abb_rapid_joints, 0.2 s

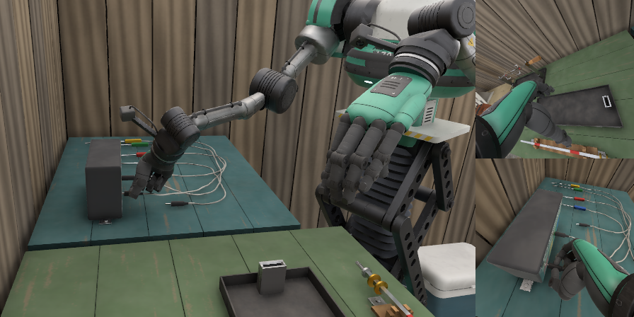R joints 49 -2 -19 42 -24 -92 146, 619 -246 34, 48 -10 -87, -51 -84 -18, 0, tips 16 36 105, 19 56 108, 7 45 63, -10 43 56, -22 42 51. L joints 39 34 -18 104 32 -93 22, 547 250 240, 0 0 -100, -100 0 0, 96, tips 15 12 123, 21 -106 124, 4 -106 125, -13 -107 122, -28 -104 102. Torso joints 359. Base. Camera 985 509 422, -63 -71 -33, -76 65 7
T_ROB_R: MoveAbsJ [48.8,-1.7,-19.0,42.2,-23.5,-92.5,146.2], vmax, fine, tool0;
T_ROB_R: g_MoveTo 0.0;
T_ROB_R: Set_thumb [15.8,36.1,105.0];
T_ROB_R: Set_index [18.5,56.5,107.7];
T_ROB_R: Set_middle [6.5,44.9,63.2];
T_ROB_R: Set_ring [-9.9,43.0,56.5];
T_ROB_R: Set_little [-22.2,41.5,51.1];
T_ROB_L: MoveAbsJ [39.3,33.5,-17.5,104.4,32.0,-93.2,22.4], vmax, fine, tool0;
T_ROB_L: g_MoveTo 96.0;
T_ROB_L: Set_thumb [15.1,12.0,123.1];
T_ROB_L: Set_index [21.1,-105.6,124.2];
T_ROB_L: Set_middle [4.0,-106.2,125.3];
T_ROB_L: Set_ring [-12.6,-106.9,121.5];
T_ROB_L: Set_little [-28.1,-104.4,102.2];
Set_torso [359.3];
Set_base [0.0,0.0,0.0];

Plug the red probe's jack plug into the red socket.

T_ROB_R: MoveAbsJ [52.8,-2.3,-18.5,35.2,-23.3,-89.2,146.8], vmax, fine, tool0;
T_ROB_R: Set_thumb [22.1,63.7,84.8];
T_ROB_R: Set_index [25.6,29.3,83.6];
T_ROB_R: Set_middle [6.5,44.8,62.8];
T_ROB_R: Set_ring [-10.0,43.1,56.7];
T_ROB_R: Set_little [-21.7,41.7,51.7];
T_ROB_L: MoveAbsJ [39.7,33.2,-17.9,103.7,31.8,-93.1,22.3], vmax, fine, tool0;
Set_base [0.1,-0.1,0.0];
